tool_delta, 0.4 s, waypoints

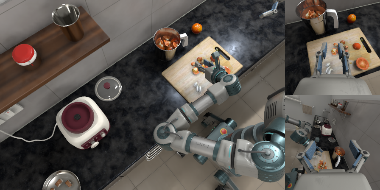R 400 660 607, -91 7 -42, -42 -32 85, 96. L 259 937 507, -31 58 75, 94 5 35, 33. Camera 1086, -2 94 35, 100 2 0

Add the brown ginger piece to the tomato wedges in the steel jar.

R500501499 L413563470510482487500
